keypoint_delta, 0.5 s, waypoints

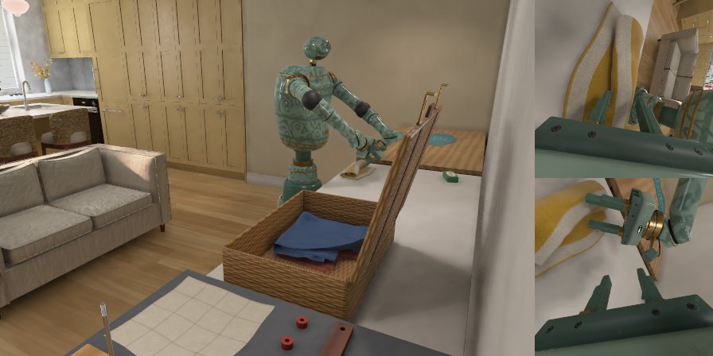R 550 486 1934, 63 52 58, 45 -85 28, 46. L 523 567 2077, -74 67 -2, -64 -69 35, 43. Base. Camera 1405, 0 30 95, 100 1 0

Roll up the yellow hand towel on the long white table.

R522472532521514448494518500 L503456514521537498547526485 B500500500
